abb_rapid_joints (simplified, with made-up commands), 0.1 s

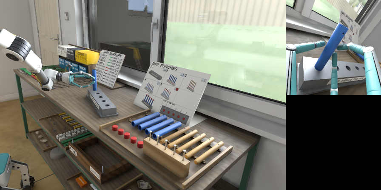R joints 56 -2 -126 54 -9 -93 -134, 716 -9 127, 92 -40 -4, -40 -92 -1, 28, tips 0 -31 199, 11 10 197, -11 10 197. Torso joints 474. Base. Camera 499 -1337 509, 37 86 -34, 92 -38 4
MoveAbsJ [55.8,-2.0,-125.6,53.8,-8.5,-93.1,-133.9], v10, fine, tool0;
g_MoveTo 27.9;
Set_thumb [0.0,-31.2,199.0];
Set_index [11.4,10.0,196.6];
Set_middle [-10.7,10.2,196.7];
Set_torso [474.0];
Set_base [0.0,0.0,0.0];

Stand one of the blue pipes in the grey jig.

g_MoveTo 54.3;
Set_thumb [0.0,-38.2,199.0];
Set_index [27.4,16.0,198.6];
Set_middle [-26.0,16.2,199.0];
Set_base [0.0,0.1,0.0];
